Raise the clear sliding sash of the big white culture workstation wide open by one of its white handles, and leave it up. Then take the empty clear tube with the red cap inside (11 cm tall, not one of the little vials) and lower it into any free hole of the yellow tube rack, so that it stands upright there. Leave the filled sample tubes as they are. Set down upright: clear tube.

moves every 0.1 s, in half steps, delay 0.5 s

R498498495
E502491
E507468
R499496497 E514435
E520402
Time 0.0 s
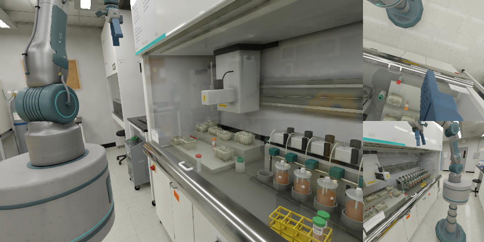C511 R419444516500600501453500588090e403409427

E525377
E528366
R498498495 E527370
E524388
E517418
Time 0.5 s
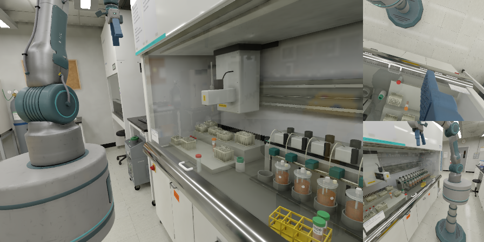C511 R419444516500600501453500588090e403409427

hold
hold
hold
hold
hold
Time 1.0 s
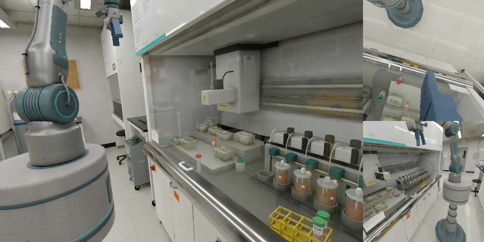C511 R419444516500600501453500588090e403409427

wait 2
R505516494502496496460
R514538491502490492460
R523562487503484486460
R531582486506480481460
R537594485506478478472
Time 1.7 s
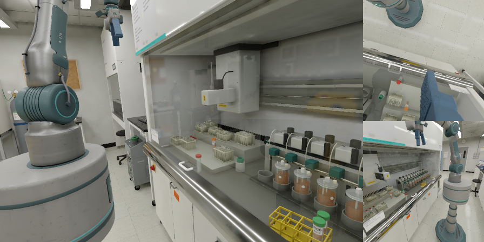C511 R419444516500600501453500588090e403409427

R539598485504476476500
R538600486503476475500
R537600486503476474500
R537598485503476473500
R537598486503476475500
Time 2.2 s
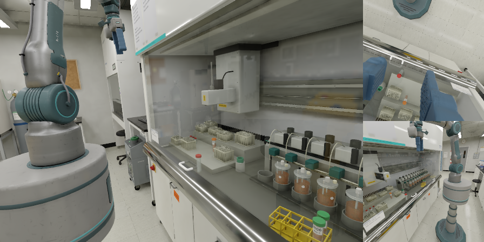C511 R423457514509599503444502583050e402407420

R536598486501476475500
R537598486500478474500
R537598486497478472500
R539600487496478472500
R539600488496478472500
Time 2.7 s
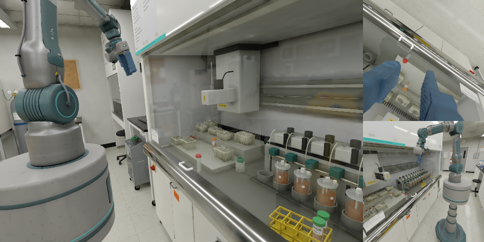C511 R434485512530595510429515569033e401406413

R538598487496480473500
R537598485496480474500
R537598486495480472500
R538598486492482471500
R536598487492482471500
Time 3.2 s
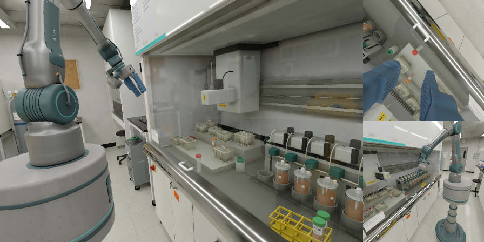C511 R445512509549585517422535552033e401407419

R537598489494482471500
R535596489493484470500
R536596489491484470500
R536596489491486470500
R537598488490486471500
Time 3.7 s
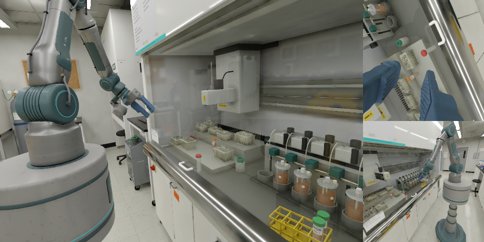C511 R455540506566572522426557535033e405414440

R538598488489486471500
R536598487488488470500
R537598487490490469500
R536598486489490469500
R534596486487490470500
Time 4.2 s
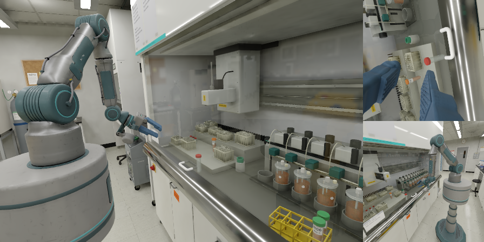C511 R465567503579555527440578519033e411438472

R535592487487492471500
R531586488488494471500
R524566491490494478500
R515544492494496485500
R506520494
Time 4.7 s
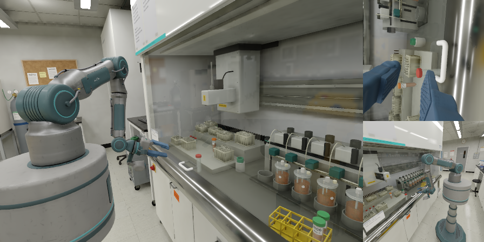C511 R475594500589535530462593503033e420478493

hold
hold
hold
hold
R501496498
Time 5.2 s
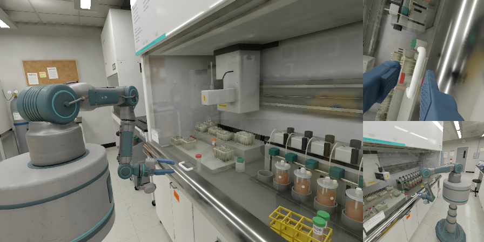C511 R483615498593518533484598492033e428511495

hold
hold
R499496497
hold
hold
R508500507
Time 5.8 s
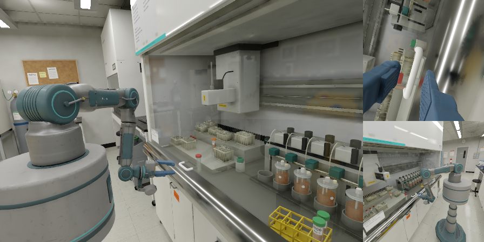C511 R483615498593518533484598492033e428512495

R517502517
R530504528
R539506535
R541506534
R538506526498500499500
R532504518
R526504511500500500467
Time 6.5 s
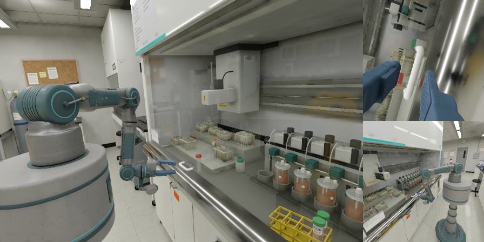C511 R485616500593518533484598492033e430512494

R515498505
R506494502
R498496499
R494500498
R494482498
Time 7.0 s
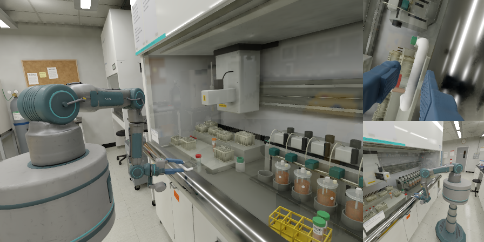C511 R495618508593517532485598491033e436513492

R494458498
R494422498
R494398498
R494384498
R496380499
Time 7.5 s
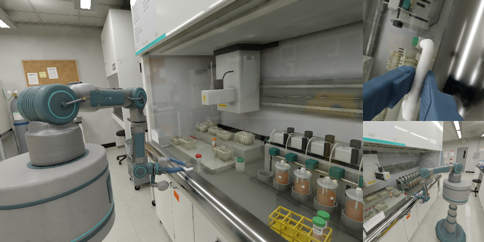C511 R498617509593517532485599492014e438512491

R496378499
R496378499
R496378499
R496378501
R496374501
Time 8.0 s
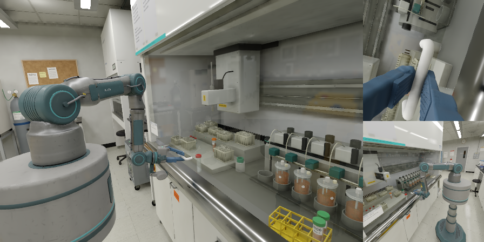C511 R498598509593518532484598491014e438492490

R496374501
R496376501
R496378501
R496378501
R496376501
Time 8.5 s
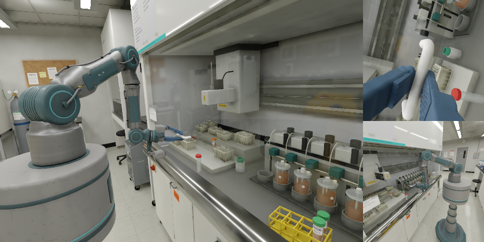C511 R498568509593519532483598491014e434462481

R496376501
R497376503503498497500
R497376503
R497376503
R497376503
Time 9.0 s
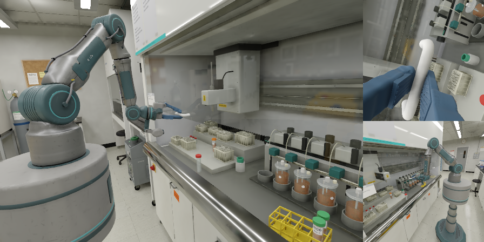C511 R498538509593519532483598491014e426435464

R497378503
R497386503
R497400503
R497422503
R497442503
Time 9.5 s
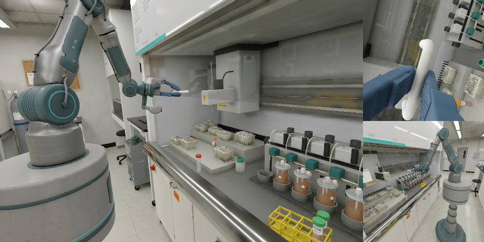C511 R498508509593519532483598491014e417416441

R497466503
hold
hold
hold
R499494504501500498519
